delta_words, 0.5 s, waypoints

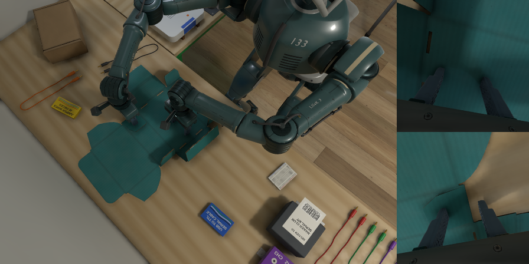R -269 924 429, -2 100 1, -67 -2 74, 49. L -84 929 394, -8 99 -8, -69 0 73, 59. Base. Camera 1725, -2 93 37, 100 2 0

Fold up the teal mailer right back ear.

R left 1 up 40 near 3 tipright 1 open 1 L right 8 up 5 near 4 tipnear 1 cw 1 tipleft 1 close 19 B500500500
